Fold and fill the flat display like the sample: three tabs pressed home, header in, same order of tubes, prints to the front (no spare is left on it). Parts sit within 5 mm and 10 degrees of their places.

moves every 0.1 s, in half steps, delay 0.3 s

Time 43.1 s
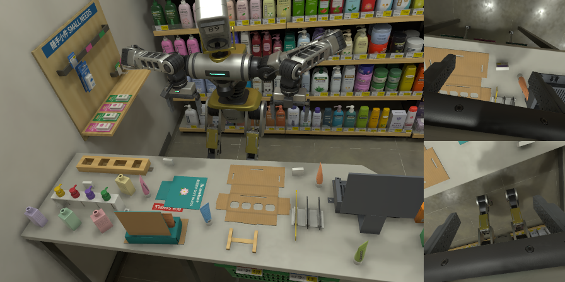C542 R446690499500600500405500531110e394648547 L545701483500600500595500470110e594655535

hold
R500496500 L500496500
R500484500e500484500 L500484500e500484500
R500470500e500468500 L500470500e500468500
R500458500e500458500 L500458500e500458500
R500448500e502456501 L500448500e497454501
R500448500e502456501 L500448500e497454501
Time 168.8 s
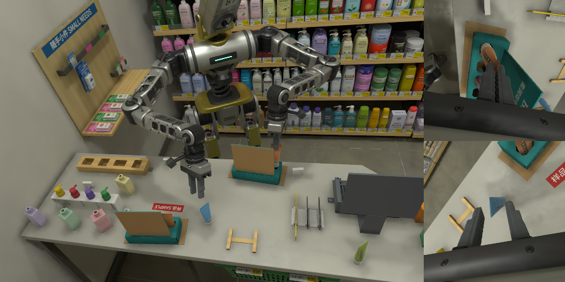C542 R455716414491591460431523568033e404667481 L529717462493598480470479407002e587674520

hold
hold
hold
hold
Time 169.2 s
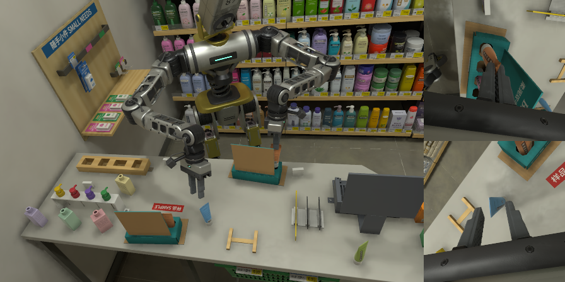C542 R455716414491591460431523568033e404667481 L529717462493598480470479407002e587674520

hold
hold
hold
hold
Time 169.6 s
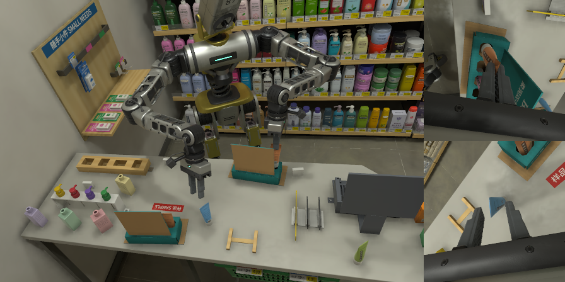C542 R455716414491591460431523568033e404667481 L529717462493598480470479407002e587674520

hold
hold
hold
hold
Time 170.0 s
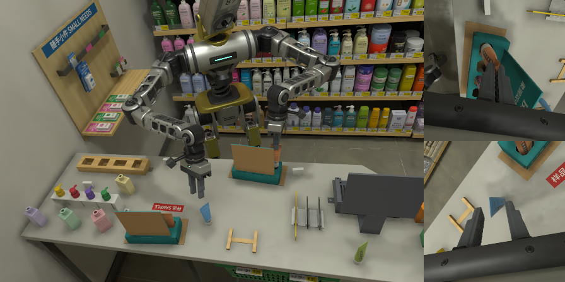C542 R455716414491591460431523568033e404667481 L529717462493598480470479407002e587674520

hold
hold
hold
hold
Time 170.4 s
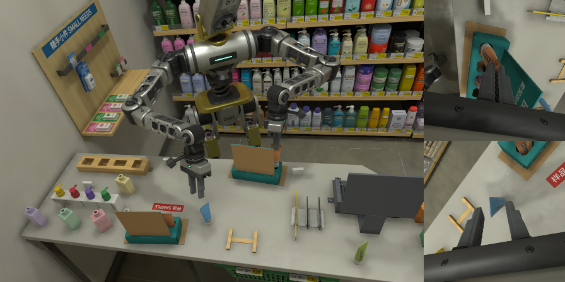C542 R455716414491591460431523568033e404667481 L529717462493598480470479407002e587674520

hold
hold
hold
hold
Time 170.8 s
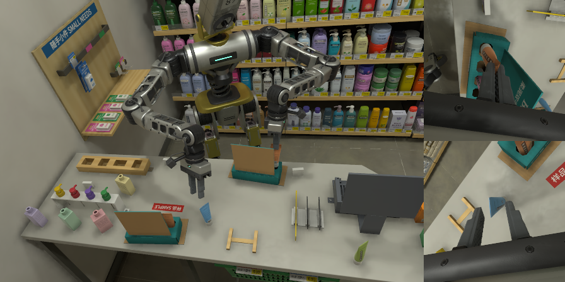C542 R455716414491591460431523568033e404667481 L529717462493598480470479407002e587674520

hold
hold
L497500501
L494502501
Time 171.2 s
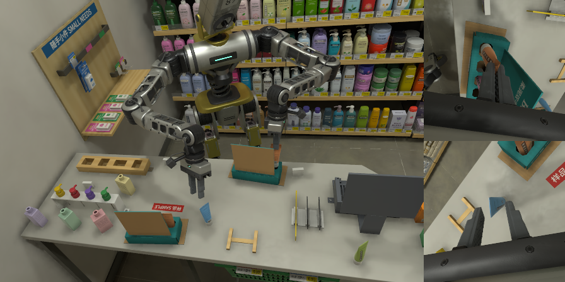C542 R455716414491591460431523568033e404667481 L529717462493598480470479407002e587674520

L494504501
L496506502
L497514501
L500524500
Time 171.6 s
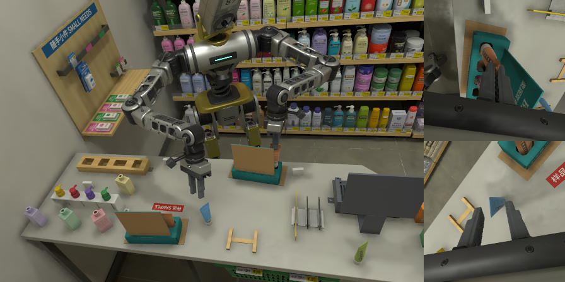C542 R455716414491591460431523568033e404667481 L529717462493598480470479407002e586674520

L500536500
L500542500
L498538499
L498530499
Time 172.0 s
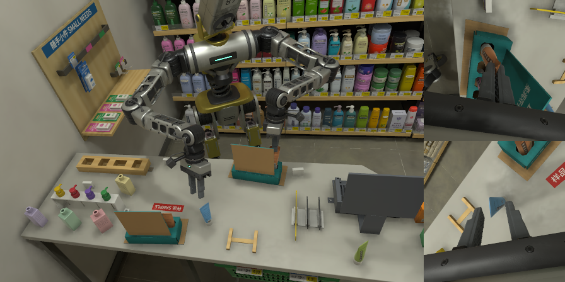C542 R455716414491591460431523568033e404667481 L528722462493598480470479407002e586676520

L500522500
L500516500
L497508498
L492502497
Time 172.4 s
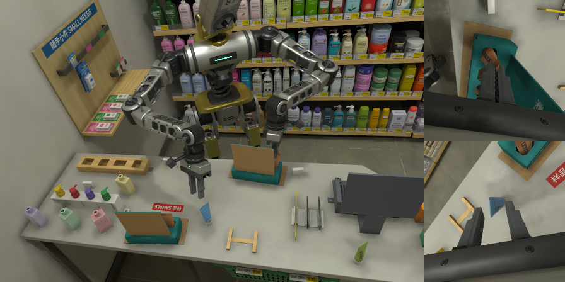C542 R455716414491591460431523568033e404667481 L528729462493598480469479407002e586680521

L495500497
L498500499
hold
hold
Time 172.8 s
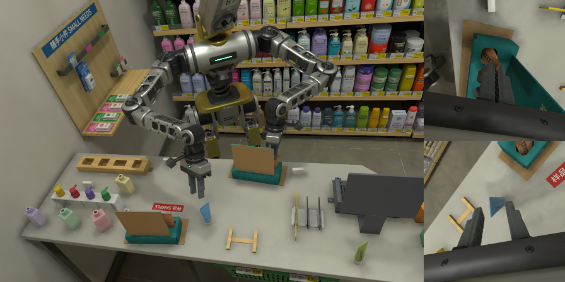C542 R455716414491591460431523568033e404667481 L527730461493598480470479407002e585680520

hold
hold
hold
hold
hold
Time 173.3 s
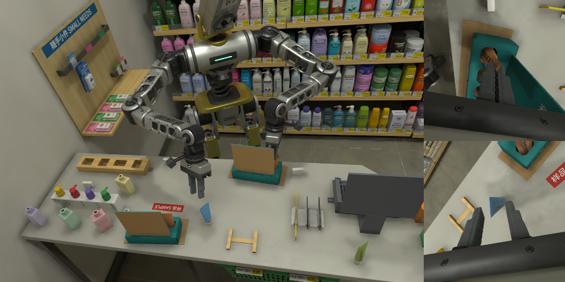C542 R455716414491591460431523568033e404667481 L527730461493598480470479407002e585680520

hold
hold
hold
hold
hold
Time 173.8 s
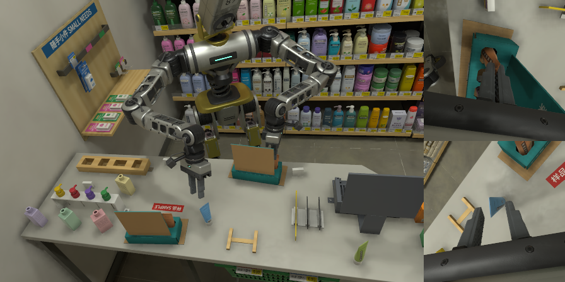C542 R455716414491591460431523568033e404667481 L527730462493598480470479407002e585680520

hold
hold
hold
hold
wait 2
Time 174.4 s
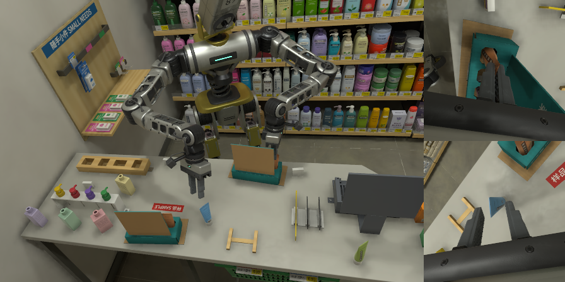C542 R455716414491591460431523568033e404667481 L527730462493598480470479407002e585680520

hold
hold
hold
hold
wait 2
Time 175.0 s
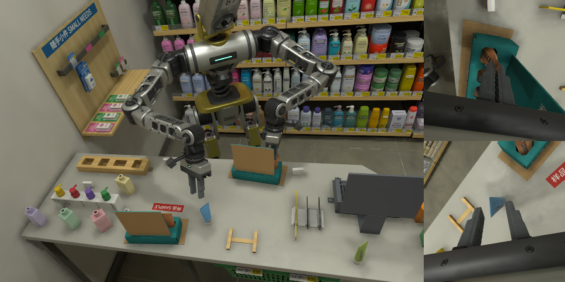C542 R455716414491591460431523568033e404667481 L527730461493598480470479407002e585680520

hold
hold
hold
hold
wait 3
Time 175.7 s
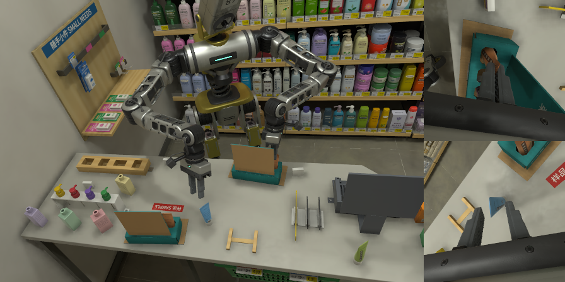C542 R455716414491591460431523568033e404667481 L527730462493598480470479407002e585680520

hold
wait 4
R506510494506504506497
R511522488513508513500
R516534484518510517500
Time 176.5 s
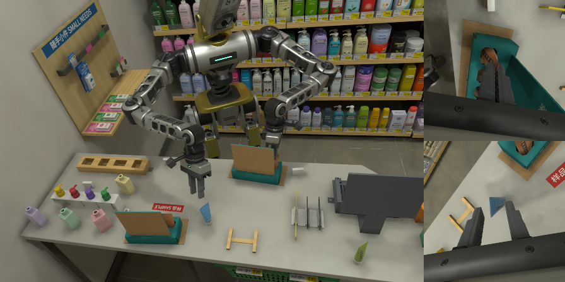C542 R455716414491591460431523568033e404667481 L527730461493598480470479407002e585680520

R518542483521510516497
R514546490517508514500
R509544494511506509497
R502534497e528508497
